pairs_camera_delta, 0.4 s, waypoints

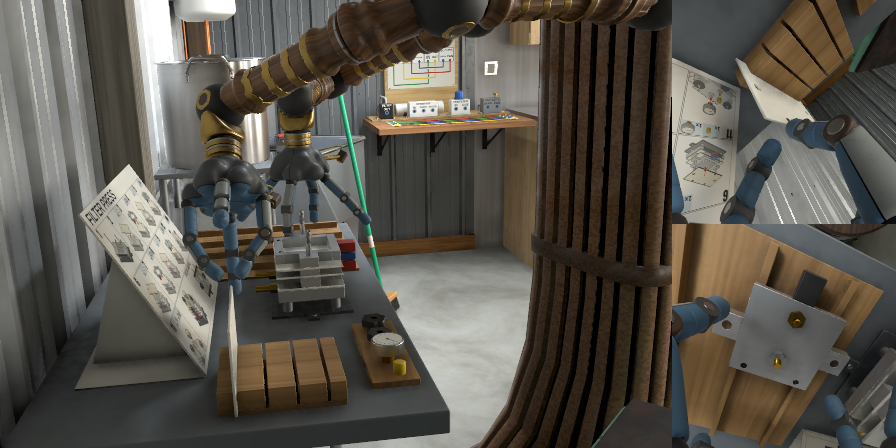R -74 3 1578, 4 97 25, -27 26 -93, 150, tips 0 -85 179, 146 0 158, 0 85 179, -146 0 158. L -160 66 1056, 11 91 -39, 99 -7 10, 14, tips 0 16 179, 146 0 158, 0 -17 179, -144 0 160. Base. Camera 484, -4 -97 -25

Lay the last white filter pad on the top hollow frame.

R: position x=+0 y=+0 z=+0 thumb thumb_x=+0 thumb_y=-1 thumb_z=+0 index index_x=+0 index_y=+0 index_z=+0 middle middle_x=+0 middle_y=+0 middle_z=+0 ring ring_x=+1 ring_y=+0 ring_z=+0 | L: position x=+2 y=+36 z=+8 rotation rx=-0.1 ry=-0.5 rz=-0.3 grip=-1 thumb thumb_x=+0 thumb_y=+0 thumb_z=-1 index index_x=+0 index_y=+0 index_z=+0 middle middle_x=+0 middle_y=+1 middle_z=-1 ring ring_x=-3 ring_y=+0 ring_z=-3 | base forward=+0 left=+0 turn_left=+0.0
